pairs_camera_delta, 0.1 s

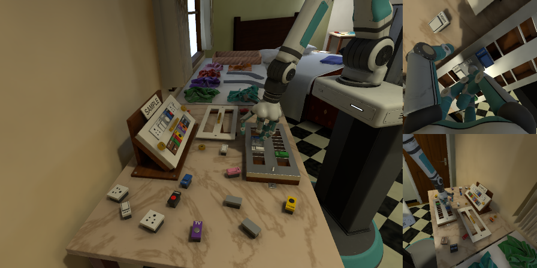R 220 5 810, -15 83 53, 97 22 -6, 45, tips 0 -59 147, -20 7 91, 9 13 147, -9 14 149, 14 4 117. Base. Camera 1294, -5 -86 -51

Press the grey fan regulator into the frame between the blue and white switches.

position x=+0 y=+0 z=+0 grip=-1 thumb thumb_x=+0 thumb_y=+1 thumb_z=+0 index index_x=+0 index_y=-1 index_z=+2 middle middle_x=+0 middle_y=+0 middle_z=+0 ring ring_x=+0 ring_y=-1 ring_z=+0 little little_x=+3 little_y=+1 little_z=-4 | base forward=+0 left=+0 turn_left=+0.0
